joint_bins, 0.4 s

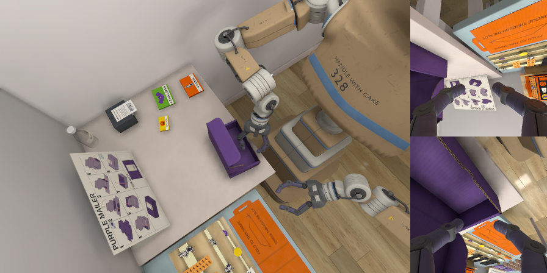R joints 71 23 -77 115 -82 -33 39, 384 -79 121, 32 30 -90, -69 72 0, 45, tips 0 -31 146, 0 30 147. L joints 63 43 -121 128 42 -58 -37, 408 135 121, 76 -37 -54, 44 90 1, 40, tips 0 29 146, 0 -28 147. Torso joints 504. Base. Camera 619 66 971, -12 -32 -94, -84 54 -7

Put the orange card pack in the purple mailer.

151 163 93 148 156 140 143 116 128 122 128 128 133 128 128 128 128 128 128 128 128 80 128 128 128 128 128 128 128 128 128 128
